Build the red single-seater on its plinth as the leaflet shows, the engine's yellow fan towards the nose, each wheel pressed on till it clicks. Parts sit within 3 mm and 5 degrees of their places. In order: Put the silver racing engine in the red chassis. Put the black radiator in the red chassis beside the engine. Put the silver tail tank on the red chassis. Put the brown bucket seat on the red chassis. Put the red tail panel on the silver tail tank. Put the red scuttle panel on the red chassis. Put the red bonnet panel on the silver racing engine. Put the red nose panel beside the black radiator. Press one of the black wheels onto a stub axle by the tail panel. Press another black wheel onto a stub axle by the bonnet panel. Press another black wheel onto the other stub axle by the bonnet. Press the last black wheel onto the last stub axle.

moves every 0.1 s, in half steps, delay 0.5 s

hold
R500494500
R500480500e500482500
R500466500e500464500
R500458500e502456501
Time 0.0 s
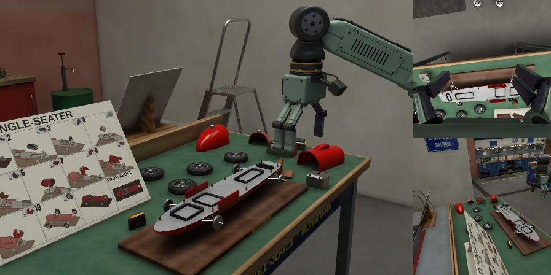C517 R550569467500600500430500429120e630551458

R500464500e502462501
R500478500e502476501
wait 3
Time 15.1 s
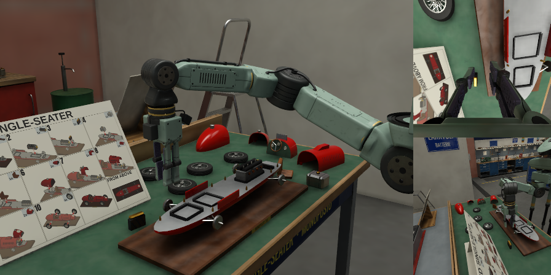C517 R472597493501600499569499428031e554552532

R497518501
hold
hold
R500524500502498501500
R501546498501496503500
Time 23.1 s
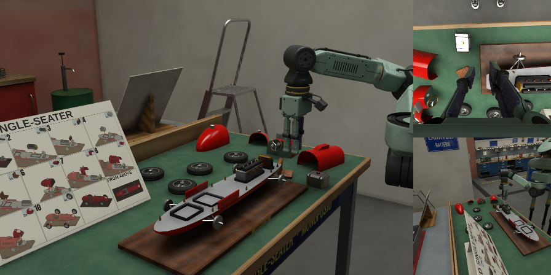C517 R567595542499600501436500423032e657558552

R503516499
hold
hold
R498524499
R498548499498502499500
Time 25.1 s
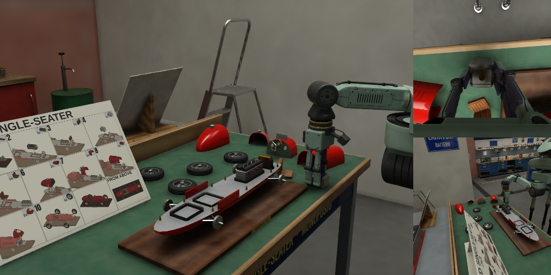C517 R581620544500600500434500425044e670570547

R486462481500492500500e487474506
R470428462500482500500e467454514
R455424445500474500500e443450525
R445438434500468500500e427456532
R442444427500464500500e416456531
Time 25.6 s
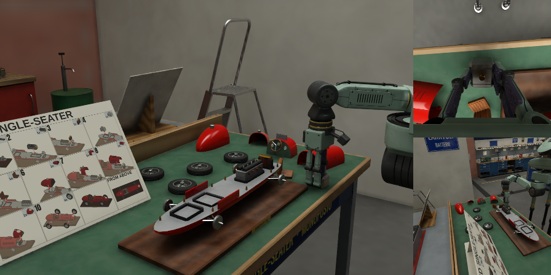C517 R581620544500600500434500425043e670570547

R440444423498462499500e407452526
R439444425497462501500
R439444425499462502500
R439446425500462500500
R438450427500464500500e397454498
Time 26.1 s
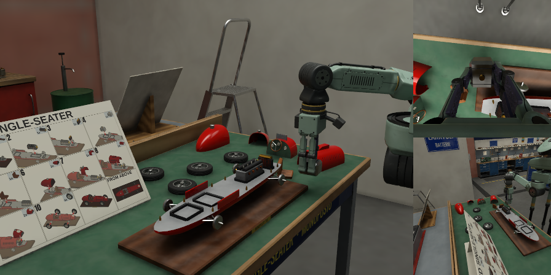C517 R570604531500600501451501413043e659560552

R432454428499462502500e383474501
R431464430499462502500e372496503
R426476434500462500500
R423488439500462500500
R418498443499460502500
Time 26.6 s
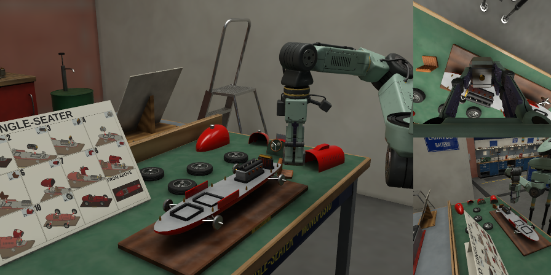C517 R552588509501600501487501401043e627545556

R416508449499462502500e401502472
R414518449499462502500e405506467
R410526452499460502500e407512464
R409528453501460503500
R409528456501462503500
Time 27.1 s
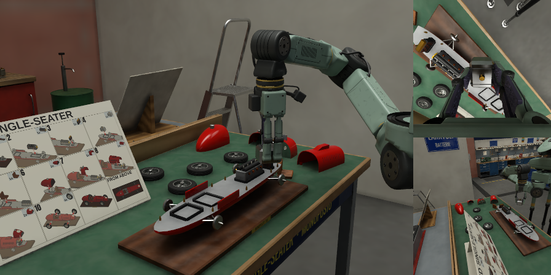C517 R535582493501600501519500402043e600543554

R408530455501460503500
R408530455501460503500e421524449
R410530454499462502500e428522446
R417526459499466502500e436524447
R449518476501478503500
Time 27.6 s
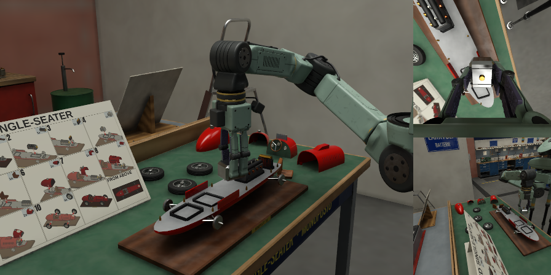C517 R511587480501600501553500415043e574545545

hold
R499498502
R501498503
hold
hold
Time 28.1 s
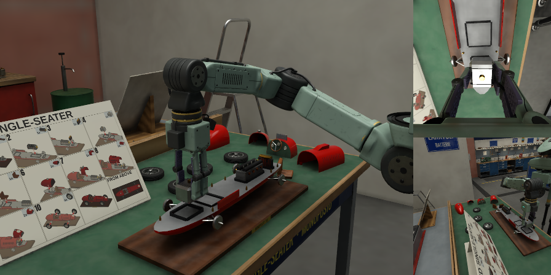C517 R488595468501600501578499438043e552552531

R500514500
R501528498498500499500
R501532498
R500524500
R500520500
